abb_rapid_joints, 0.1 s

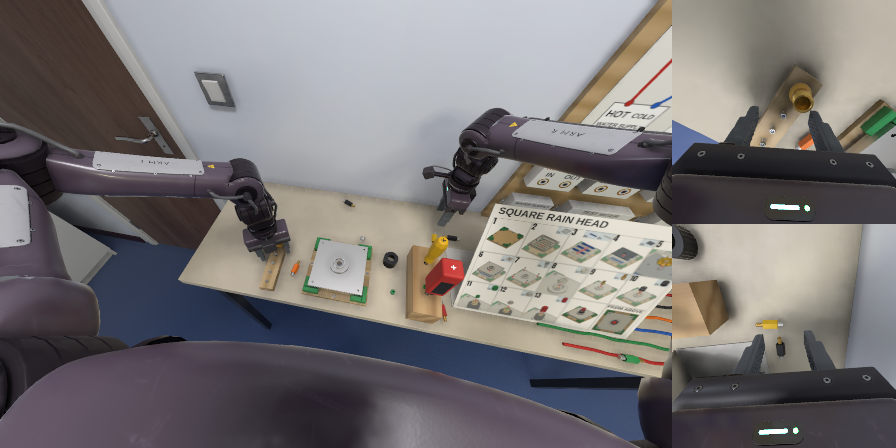R joints 104 27 -127 70 -65 22 -133, 593 -237 99, 0 0 -100, 100 -5 0, 50. L joints 100 52 -125 111 -63 -4 -5, 418 244 39, 0 0 -100, 48 -88 0, 64. Torso joints 784. Base. Camera 130 12 635, 58 9 -81, 16 -99 0
T_ROB_R: MoveAbsJ [103.6,27.4,-127.1,70.0,-64.6,21.6,-133.4], vmax, fine, tool0;
T_ROB_R: g_MoveTo 50.0;
T_ROB_L: MoveAbsJ [99.7,51.9,-124.5,111.1,-62.7,-3.9,-4.9], vmax, fine, tool0;
T_ROB_L: g_MoveTo 63.6;
Set_torso [783.8];
Set_base [0.0,0.0,0.0];

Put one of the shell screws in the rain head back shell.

T_ROB_R: MoveAbsJ [103.6,27.4,-127.1,70.0,-64.6,21.5,-133.4], vmax, fine, tool0;
T_ROB_L: MoveAbsJ [99.2,51.7,-124.6,110.9,-62.4,-4.2,-4.7], vmax, fine, tool0;
T_ROB_L: g_MoveTo 28.4;
Set_base [0.0,-0.2,0.0];
